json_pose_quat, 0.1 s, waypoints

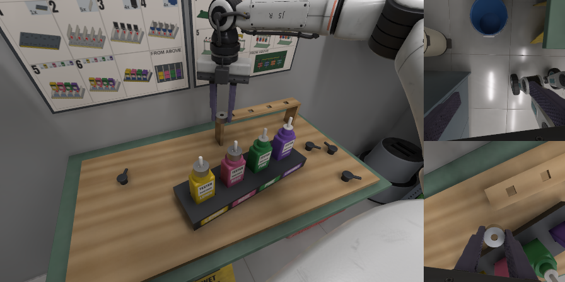R 533 -324 175, 1 0 -100, -68 -73 0, 35. L 250 360 98, 0 0 -100, 0 -100 0, 128. Base. Head -32 42. Camera 141 -44 506, 63 -40 -67, -53 -85 0
{"right": {"position": [0.533, -0.324, 0.175], "rotation": [0.001, -0.931, 0.366, -0.004], "gripper": 0.035}, "left": {"position": [0.250, 0.360, 0.098], "rotation": [0.001, 1.000, 0.000, 0.000], "gripper": 0.128}, "base": [0.000, 0.000, 0.000], "head": [-0.559, 0.729]}

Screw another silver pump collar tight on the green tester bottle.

{"right": {"position": [0.479, -0.341, 0.204], "rotation": [-0.003, -0.966, 0.259, 0.001], "gripper": 0.021}, "left": {"position": [0.250, 0.359, 0.098], "rotation": [0.000, 1.000, 0.000, 0.000]}, "head": [-0.555, 0.726]}
